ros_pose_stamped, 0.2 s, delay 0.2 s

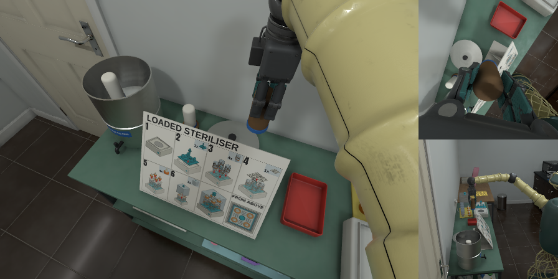R 871 -294 392, -1 0 -100, -95 -30 1, 46. Camera 537 -348 715, 49 28 -83, 49 -87 0
pose: {position: {x: 0.8705, y: -0.2940, z: 0.3919}, orientation: {x: 0.806, y: -0.592, z: -0.005, w: 0.002}}
gripper: {position: 0.0465}

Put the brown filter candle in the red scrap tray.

pose: {position: {x: 0.8708, y: -0.3952, z: 0.3873}, orientation: {x: 0.662, y: -0.749, z: 0.000, w: 0.004}}
gripper: {position: 0.0369}
